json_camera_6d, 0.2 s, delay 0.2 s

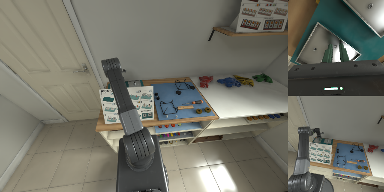R -259 -118 1068, 0 70 72, 80 43 -41, 17. Base. Head -6 46. Camera 759, 0 -69 -72
{"arm": {"position": [-0.259, -0.118, 1.068], "rotation": [0.593, -0.578, 0.560, 0.805, 0.427, -0.413], "gripper": 0.017}, "base": [0.000, 0.000, 0.000], "head": [-0.108, 0.802]}

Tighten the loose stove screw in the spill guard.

{"arm": {"position": [-0.260, -0.118, 1.068], "rotation": [-0.109, -0.714, 0.692, 0.994, -0.080, 0.074], "gripper": 0.000}, "base": [0.000, 0.000, 0.000], "head": [-0.108, 0.802]}
